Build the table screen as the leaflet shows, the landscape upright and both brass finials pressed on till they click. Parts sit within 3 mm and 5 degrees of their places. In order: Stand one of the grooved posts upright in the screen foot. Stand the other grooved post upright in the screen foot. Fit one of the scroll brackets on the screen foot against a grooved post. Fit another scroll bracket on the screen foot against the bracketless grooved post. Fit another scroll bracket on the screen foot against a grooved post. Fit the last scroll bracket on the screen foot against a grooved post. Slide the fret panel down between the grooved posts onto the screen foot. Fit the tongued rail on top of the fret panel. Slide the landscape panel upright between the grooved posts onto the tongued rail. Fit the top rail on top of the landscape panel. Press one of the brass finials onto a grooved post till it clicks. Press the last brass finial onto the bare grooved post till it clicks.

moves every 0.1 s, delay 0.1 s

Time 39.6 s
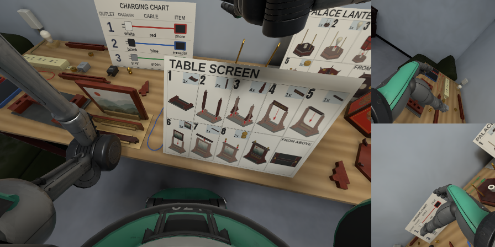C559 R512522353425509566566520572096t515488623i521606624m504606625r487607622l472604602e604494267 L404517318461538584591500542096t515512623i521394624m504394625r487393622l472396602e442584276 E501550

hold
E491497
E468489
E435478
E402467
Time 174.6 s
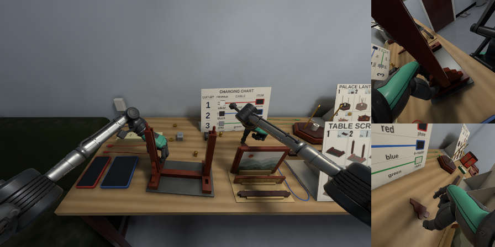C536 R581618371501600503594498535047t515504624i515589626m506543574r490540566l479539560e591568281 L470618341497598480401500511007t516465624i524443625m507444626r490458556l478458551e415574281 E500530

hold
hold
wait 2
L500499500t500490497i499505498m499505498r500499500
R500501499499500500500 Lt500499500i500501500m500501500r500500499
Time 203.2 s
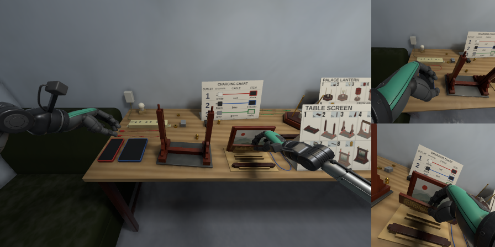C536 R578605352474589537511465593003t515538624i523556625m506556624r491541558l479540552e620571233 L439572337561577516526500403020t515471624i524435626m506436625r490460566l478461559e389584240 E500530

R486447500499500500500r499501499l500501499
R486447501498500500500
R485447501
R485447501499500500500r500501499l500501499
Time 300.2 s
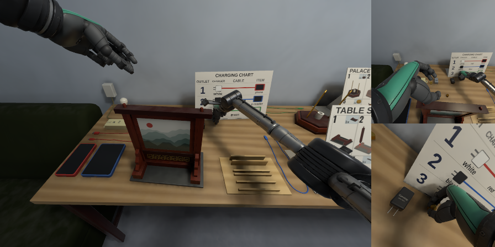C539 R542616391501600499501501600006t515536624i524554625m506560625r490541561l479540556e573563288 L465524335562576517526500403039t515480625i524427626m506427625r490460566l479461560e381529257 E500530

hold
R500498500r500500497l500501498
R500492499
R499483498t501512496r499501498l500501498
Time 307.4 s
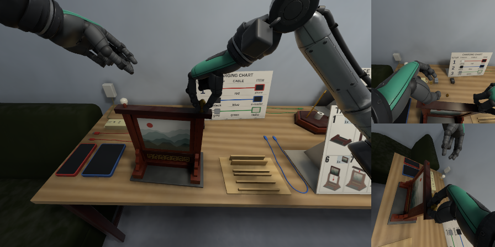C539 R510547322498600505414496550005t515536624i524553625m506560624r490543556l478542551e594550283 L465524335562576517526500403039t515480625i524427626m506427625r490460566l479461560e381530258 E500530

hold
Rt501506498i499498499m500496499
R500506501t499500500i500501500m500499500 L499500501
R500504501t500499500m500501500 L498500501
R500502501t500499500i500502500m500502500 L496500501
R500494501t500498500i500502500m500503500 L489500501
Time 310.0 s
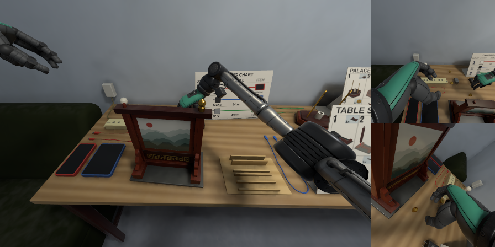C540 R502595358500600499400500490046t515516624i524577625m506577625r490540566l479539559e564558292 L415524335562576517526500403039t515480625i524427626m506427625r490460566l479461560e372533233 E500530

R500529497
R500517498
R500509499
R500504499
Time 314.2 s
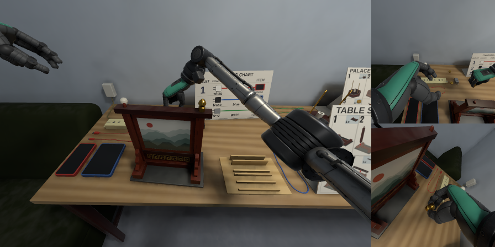C540 R486572357503600498400504504006t515535624i524559625m506552624r490542556l478541551e555547295 L415524335562576517526500403039t515480625i524427626m506427625r490460566l479461560e372533232 E500530

R477455476499506507500t502511497i498492498m500496499r500502499
R477458472499504508500i498491497
R476460470500503507500t502512496m500495498
R474462469500501505500m500496498
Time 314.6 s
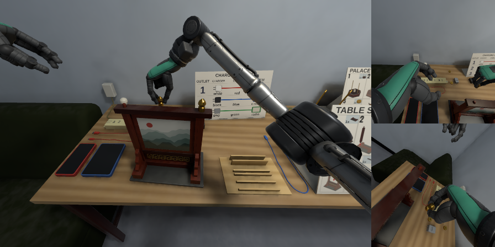C540 R474552344492600498401493511006t515535624i524559625m506552625r490543556l478541551e556545295 L415524335562576517526500403039t515480625i524427626m506427625r490460566l479461560e372533232 E500530

R472463468500499502500t501513496
R469467466500495498500
R467472466501492494500e475469499
R473485472501493494500e484472498
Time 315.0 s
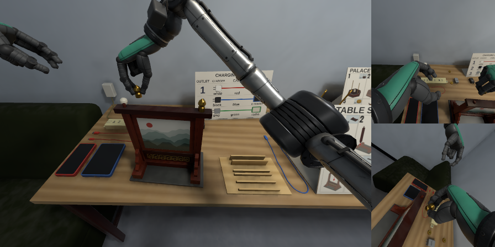C540 R461539330497600499400497503006t515535624i524559625m506552625r490543556l478541551e549536295 L415524335562576517526500403039t515480625i524427626m506427625r490460566l479461560e372533233 E500530

R481497481501495496500e492482498
R491504491500497498500e498491499
R498506497e503497500
R501504500
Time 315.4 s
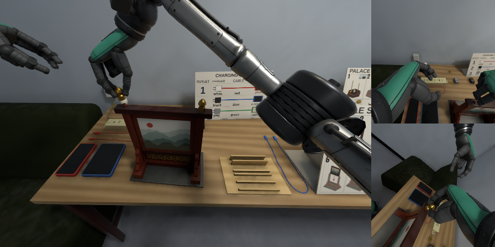C539 R458540327500600500400500500006t515535624i524559625m506552625r490543556l478541551e547531295 L415524335562576517526500403039t515480625i524427626m506427625r490460566l479461560e372533233 E500530

R500502500
hold
hold
hold
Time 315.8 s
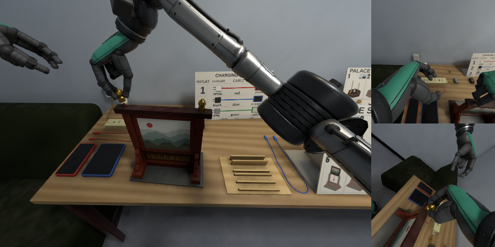C539 R458541327500600499400500500006t515535624i524559625m506552625r490543556l478541551e547531295 L415524335562576517526500403039t515480625i524427626m506427625r490460566l479461560e372533233 E500530

R501500500
hold
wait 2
R500501501500500502500
R500503503501500504500
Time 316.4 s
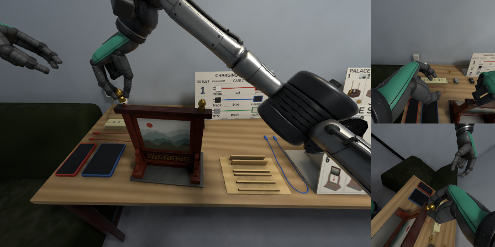C539 R458541327499600499400499500006t515535624i524559625m506552625r490543556l478541551e548532295 L415524335562576517526500403039t515480625i524427626m506427625r490460566l479461560e372533233 E500530

R501503504501500505500
R501502503501500505500
hold
R500501500
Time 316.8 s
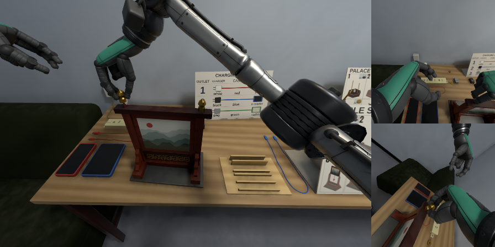C540 R458542328492600501400492500006t515535624i524559625m506552625r490543556l478541551e550535295 L415524335562576517526500403039t515480625i524427626m506427625r490460566l479461560e372533232 E500530

Rt501512496i498490496
R500500500
hold
hold
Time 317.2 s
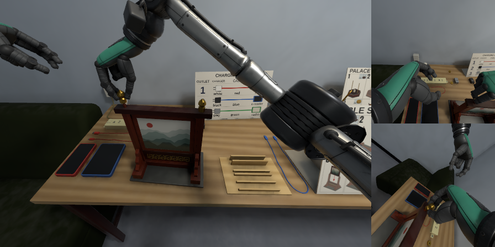C540 R458542328492600501400492500006t515535624i524559625m506552625r490543556l478541551e550535295 L415524335562576517526500403039t515480625i524427626m506427625r490460566l479461560e372533232 E500530

hold
R500500500
hold
R500501501
R500502500
R500502500
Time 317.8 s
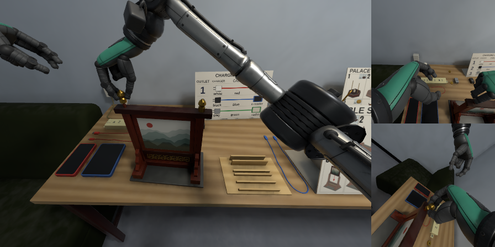C539 R457543329492600501400492500006t515535624i524559625m506552625r490543556l478541551e550535295 L415524335562576517526500403039t515480625i524427626m506427625r490460566l479461560e372533232 E500530

R500503500
R500504500
R500504500
R500503500
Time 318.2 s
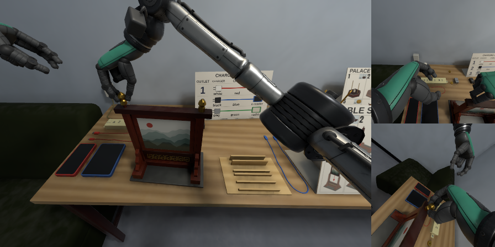C539 R457544329492600501400492500005t515535624i524559625m506552625r490543556l478541551e550536295 L415524335562576517526500403039t515480625i524427626m506427625r490460566l479461560e372533232 E500530

R500503500
R501503500
R501502500
hold
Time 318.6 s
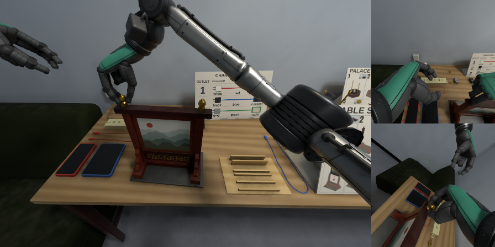C539 R457546329492600501400492500005t515535624i524559625m506552625r490543556l478541551e551537295 L415524335562576517526500403039t515480625i524427626m506427625r490460566l479461560e372533233 E500530

R500500499
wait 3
R500502500
R500504500t502512496i498490496
R500505500
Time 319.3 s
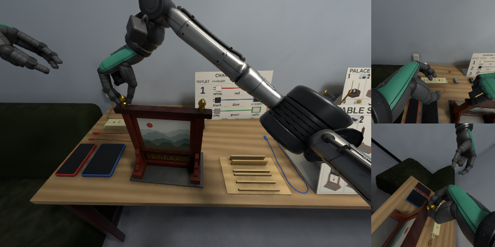C539 R457546329492600501400492500005t514535624i524558625m506551624r490543556l478541551e551537295 L415524335562576517526500403039t515480625i524427626m506427625r490460566l479461560e372533233 E500530

R500506500
R500507500500500499500
R501507501
R501508501
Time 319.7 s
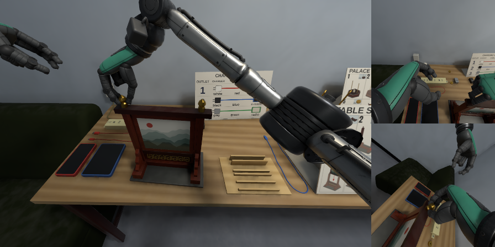C539 R457546329492600501400492500005t514535624i524558625m506551624r490543556l478541551e551538296 L415524335562576517526500403039t515480625i524427626m506427625r490460566l479461560e372533233 E500530

hold
Rt504512497i498491497m500498499
hold
hold
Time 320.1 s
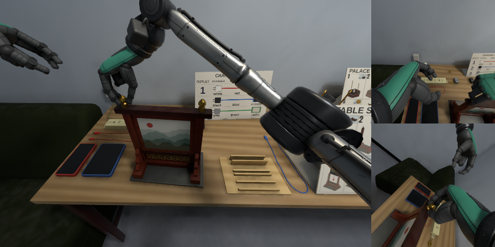C539 R457547329492600501400492500005t514535624i523558625m506551624r490543556l478541551e551538296 L415524335562576517526500403039t515480625i524427626m506427625r490460566l479461560e372533233 E500530

hold
Rt502506499i499495499m500499500
R500506500t500499500i500499500m500499500
R500505500i500501500m500501500
R500503500t500498500i500502500m500502500
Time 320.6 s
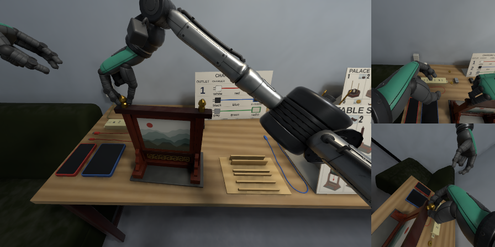C539 R457547329492600501400492500007t514534624i524559625m506551624r490543556l478541551e551538296 L415524335562576517526500403039t515480625i524427626m506427625r490460566l479461560e372533233 E500530

R501495500t500498500i500502500m500503501
R503485496t500498500i500503500m500504501
R507476483t501492500i500509500m500515501r500498504l500500502
R512471468t501489500i500513499m500517499l500499503
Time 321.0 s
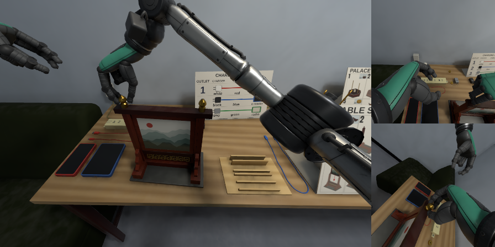C540 R458543327493600501400493500014t514531624i524564626m506556625r490543556l478541551e552535295 L415524334562576517526500403039t515480625i524427626m506427625r490460566l479461560e373533232 E500530

R516477458t501491500i500510499m500519499r500498507l501498506
R517483456i500503500m500509500r500500504l500499504
R515488461m500502501r500500504
R511491468m500498501r500500502l500500502e513497499
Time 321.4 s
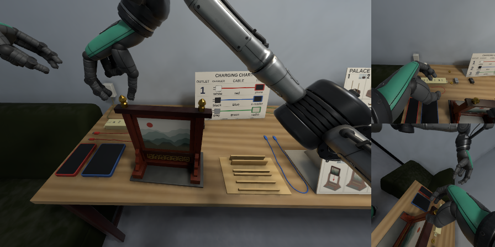C539 R464533311492600502400492500038t515521624i524574625m506575624r490541562l478540556e559535295 L415524335562576517526500403039t515480625i524427626m506427625r490460566l479461560e372533233 E500530

R508494476r500500502
R506495483r500500502
R503497491l500500502
Rr500499501
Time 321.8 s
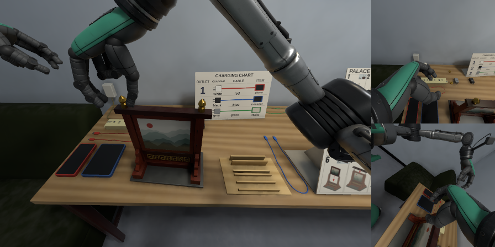C539 R468531301493600502400493500037t515521624i524573625m506573625r490541565l478540558e562534295 L415524335562576517526500403039t515480625i524427626m506427625r490460566l479461560e372533233 E500530

R500500500r500499501
Rl501500500
hold
hold
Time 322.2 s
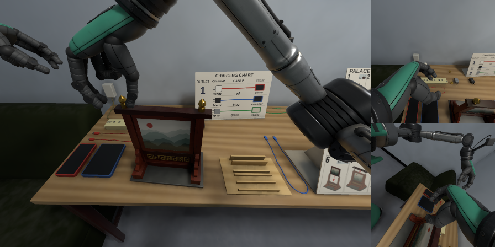C539 R468531301493600501400493500037t515521624i524573625m506573625r490540566l478540559e562534295 L415524335562576517526500403039t515480625i524427626m506427625r490460566l479461560e372533232 E500530

hold
hold
hold
hold
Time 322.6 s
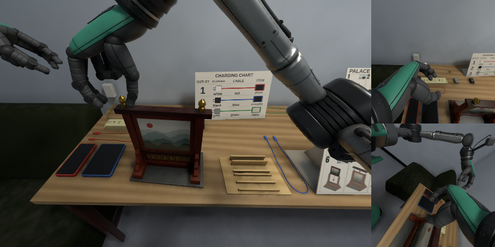C539 R468531301493600501400493500037t515521624i524573625m506573625r490540566l479540559e562534295 L415524335562576517526500403039t515480625i524427626m506427625r490460566l479461560e372533232 E500530

hold
hold
hold
hold
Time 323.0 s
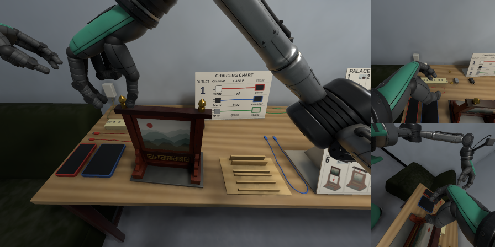C539 R468531301493600501400493500037t515521624i524573625m506573625r490540566l479540559e562534295 L415524335562576517526500403039t515480625i524427626m506427625r490460566l479461560e372533232 E500530

done
